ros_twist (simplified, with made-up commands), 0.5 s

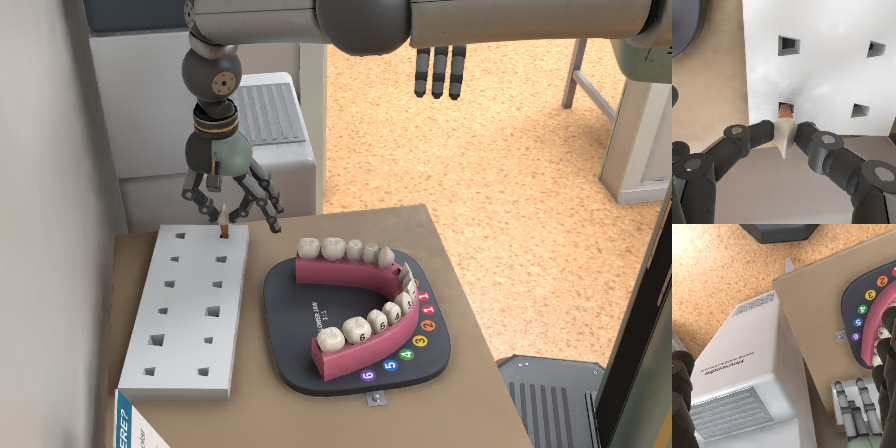R 336 -2 271, 0 0 -100, 0 100 0, 126, tips 0 -75 145, 23 74 147, 0 74 147, -23 74 147. L 629 130 69, 1 -1 -100, 100 9 1, 11, tips 0 16 144, 23 -78 145, 0 -13 146, -23 -78 145. Camera 364 1017 790, 9 -77 -63, -99 -12 2

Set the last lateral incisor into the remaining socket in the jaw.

right_twist: {linear: {x: 0.000, y: 0.000, z: 0.000}, angular: {x: 0.00, y: 0.00, z: 0.00}}
right_gripper: {position: 0.126}
right_thumb: {thumb_x: 0.000, thumb_y: 0.000, thumb_z: 0.000}
right_index: {index_x: 0.000, index_y: 0.000, index_z: 0.000}
right_middle: {middle_x: 0.000, middle_y: 0.000, middle_z: 0.000}
right_ring: {ring_x: 0.000, ring_y: 0.000, ring_z: 0.000}
left_twist: {linear: {x: -0.014, y: 0.005, z: 0.129}, angular: {x: 0.02, y: -0.01, z: -0.14}}
left_gripper: {position: 0.000}
left_thumb: {thumb_x: 0.000, thumb_y: 0.000, thumb_z: 0.000}
left_index: {index_x: 0.000, index_y: 0.000, index_z: 0.000}
left_middle: {middle_x: 0.000, middle_y: 0.000, middle_z: 0.000}
left_ring: {ring_x: 0.000, ring_y: 0.000, ring_z: 0.000}
